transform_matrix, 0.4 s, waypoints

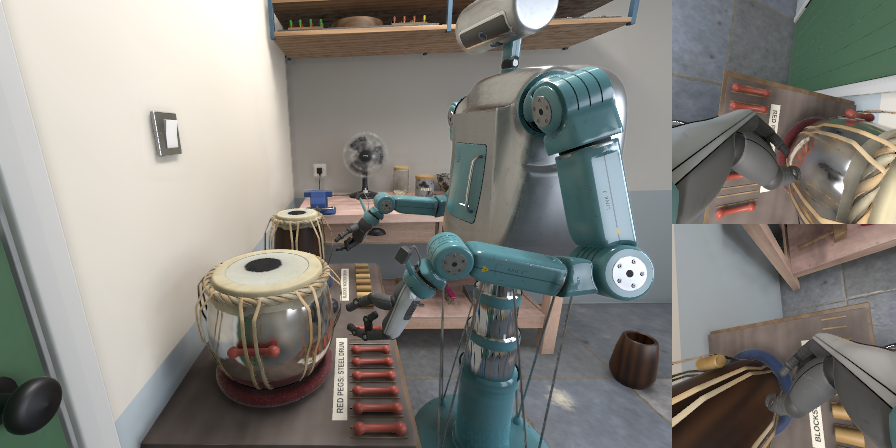R 458 -265 135, 85 42 -31, -7 -50 -86, 19, tips 15 23 124, 15 71 125, 7 43 74. L 429 287 174, 84 -47 -27, 2 -46 89, 11, tips 15 -29 124, 15 -65 125, 7 -44 74. Base. Camera 449 854 526, 1 -96 -27, -100 -1 -3
right matrix: 0.516 -0.066 0.854 0.458 -0.758 -0.498 0.420 -0.265 0.398 -0.864 -0.307 0.135; gripper: 0.019; thumb: 0.015 0.023 0.124; index: 0.015 0.071 0.125; middle: 0.007 0.043 0.074
left matrix: 0.538 0.023 0.842 0.429 0.753 -0.462 -0.469 0.287 0.379 0.886 -0.266 0.174; gripper: 0.011; thumb: 0.015 -0.029 0.124; index: 0.015 -0.065 0.125; middle: 0.007 -0.044 0.074
base: 0.000 0.000 0.000

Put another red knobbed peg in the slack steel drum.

right matrix: 0.736 -0.127 0.665 0.414 -0.479 -0.792 0.379 -0.282 0.479 -0.597 -0.644 0.119
left matrix: 0.754 0.068 0.653 0.383 0.471 -0.749 -0.466 0.207 0.458 0.659 -0.597 0.148; thumb: 0.015 -0.028 0.124; index: 0.015 -0.066 0.125
